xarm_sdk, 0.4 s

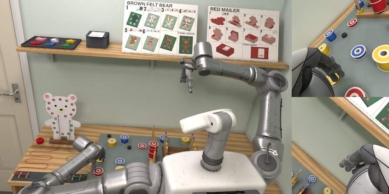R 554 -36 562, 0 0 -100, 100 0 0, 104, tips 9 -10 133, 25 112 135, 7 113 135, -11 113 131. L 527 407 86, 0 -1 -100, -90 44 0, 63, tips 12 -11 134, 26 -91 136, 7 -91 136, -11 -44 71. Base. Camera -537 326 1058, 88 -13 -46, -11 -99 7
right.set_servo_cartesian([554.3, -35.9, 562.1, -179.9, 0.1, 90.0])
right.set_gripper_position(850)
right.move_thumb(8.8, -10.0, 133.1)
right.move_index(24.9, 112.2, 134.9)
right.move_middle(6.5, 112.7, 135.3)
right.move_ring(-11.4, 113.1, 131.3)
left.set_servo_cartesian([526.8, 406.6, 85.7, -179.8, -0.5, -116.3])
left.set_gripper_position(520)
left.move_thumb(12.1, -11.0, 134.1)
left.move_index(25.9, -90.6, 135.8)
left.move_middle(6.8, -90.6, 135.6)
left.move_ring(-10.9, -43.6, 70.8)
base.move(0.0, 0.0, 0.0)

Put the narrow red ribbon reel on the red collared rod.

right.set_servo_cartesian([554.4, -36.3, 562.0, -179.9, 0.2, 90.0])
left.set_servo_cartesian([526.5, 406.6, 67.2, -179.8, -0.2, -116.2])
left.set_gripper_position(523)
left.move_thumb(11.8, -10.5, 134.2)
left.move_index(25.8, -90.8, 135.8)
left.move_middle(6.8, -90.8, 135.6)
left.move_ring(-10.9, -43.6, 70.9)
base.move(0.0, 0.3, 0.0)
